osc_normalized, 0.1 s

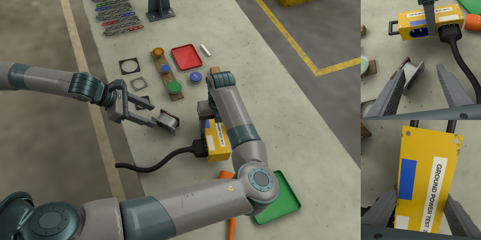R 593 -494 68, -7 -4 -100, 36 -93 1, 75. L 558 -271 155, 25 -66 -71, -93 -35 0, 60. Camera 19 -479 1032, 53 10 -84, 22 -97 2

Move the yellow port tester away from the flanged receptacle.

[0.008, -0.035, 0.127, -0.004, -0.004, 0.030, -0.01, 0.000, 0.000, 0.000, 0.000, 0.000, 0.000, 0.06]
